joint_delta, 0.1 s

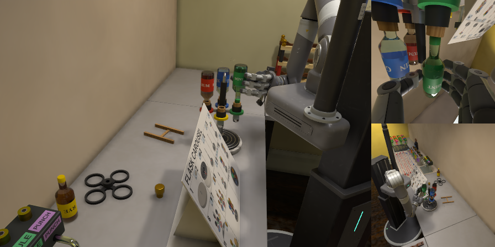R joints 35 56 9 129 19 112 55, 352 123 289, -8 98 19, -100 -9 2, 42, tips 0 -34 175, 30 31 178, 0 31 178, -30 32 178. Torso joints 839. Base. Camera -530 759 660, 80 -37 -47, -40 -91 3

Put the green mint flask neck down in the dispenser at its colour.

R503512502494495499492485t500538484i500478493m500479493r500478493 B500500500
